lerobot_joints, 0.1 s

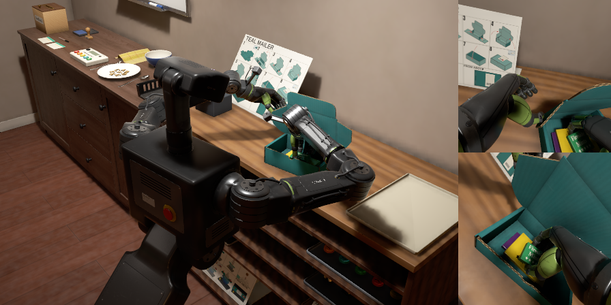R joints 84 24 -75 99 55 -82 57, 535 -22 41, 1 0 -100, 97 26 1, 41, tips 16 18 124, 21 74 125, 4 74 125, -12 74 122, -27 70 109. L joints 78 44 -62 97 66 -58 79, 607 113 136, 16 -69 -71, -98 -22 0, 45, tips 13 -18 124, 21 -78 125, 4 -78 125, -13 -79 121, -27 -80 109. Torso joints 312. Base. Camera -675 -811 878, 64 59 -50, 67 -74 -1
{"right_j1.pos": 83.8, "right_j2.pos": 24.5, "right_j3.pos": -75.3, "right_j4.pos": 99.1, "right_j5.pos": 54.7, "right_j6.pos": -82.5, "right_j7.pos": 57.2, "right_grip.pos": 43, "right_thumb_x.pos": 15.6, "right_thumb_y.pos": 17.8, "right_thumb_z.pos": 124.3, "right_index_x.pos": 21.2, "right_index_y.pos": 73.6, "right_index_z.pos": 125.5, "right_middle_x.pos": 4.1, "right_middle_y.pos": 73.7, "right_middle_z.pos": 125.1, "right_ring_x.pos": -12.3, "right_ring_y.pos": 73.8, "right_ring_z.pos": 121.6, "right_little_x.pos": -27.2, "right_little_y.pos": 70.1, "right_little_z.pos": 109.3, "left_j1.pos": 78.5, "left_j2.pos": 44.4, "left_j3.pos": -61.6, "left_j4.pos": 96.7, "left_j5.pos": 65.5, "left_j6.pos": -57.9, "left_j7.pos": 79.3, "left_grip.pos": 47, "left_thumb_x.pos": 13.2, "left_thumb_y.pos": -18.1, "left_thumb_z.pos": 124.4, "left_index_x.pos": 21.0, "left_index_y.pos": -77.7, "left_index_z.pos": 125.0, "left_middle_x.pos": 4.0, "left_middle_y.pos": -77.9, "left_middle_z.pos": 124.9, "left_ring_x.pos": -12.9, "left_ring_y.pos": -79.0, "left_ring_z.pos": 121.1, "left_little_x.pos": -27.1, "left_little_y.pos": -80.5, "left_little_z.pos": 109.2, "t1.pos": 311.7, "forward.pos": 0.0, "left.pos": 0.0, "turn_left.pos": 0.0}

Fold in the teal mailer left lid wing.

{"right_j1.pos": 83.4, "right_j2.pos": 24.5, "right_j3.pos": -75.8, "right_j4.pos": 99.1, "right_j5.pos": 54.3, "right_j6.pos": -82.3, "right_j7.pos": 57.3, "right_grip.pos": 27, "right_thumb_x.pos": 16.7, "right_thumb_y.pos": 39.0, "right_thumb_z.pos": 120.3, "right_index_x.pos": 20.9, "right_index_y.pos": 63.1, "right_index_z.pos": 123.7, "right_middle_x.pos": 4.2, "right_middle_y.pos": 67.1, "right_middle_z.pos": 123.3, "right_ring_x.pos": -12.2, "right_ring_y.pos": 71.2, "right_ring_z.pos": 120.8, "right_little_x.pos": -27.3, "right_little_y.pos": 70.0, "right_little_z.pos": 109.3, "left_j1.pos": 79.1, "left_j2.pos": 42.5, "left_j3.pos": -62.1, "left_j4.pos": 93.5, "left_j5.pos": 73.5, "left_j6.pos": -55.7, "left_j7.pos": 69.2, "left_grip.pos": 50, "left_thumb_x.pos": 15.0, "left_thumb_y.pos": -14.9, "left_thumb_z.pos": 124.9, "left_index_x.pos": 21.0, "left_index_y.pos": -77.2, "left_index_z.pos": 125.0, "left_middle_x.pos": 4.1, "left_middle_y.pos": -77.3, "left_middle_z.pos": 124.9, "left_ring_x.pos": -12.9, "left_ring_y.pos": -77.0, "left_ring_z.pos": 121.1, "left_little_x.pos": -27.2, "left_little_y.pos": -80.0, "left_little_z.pos": 109.2, "t1.pos": 311.5, "forward.pos": -0.1, "left.pos": -0.1, "turn_left.pos": 0.0}
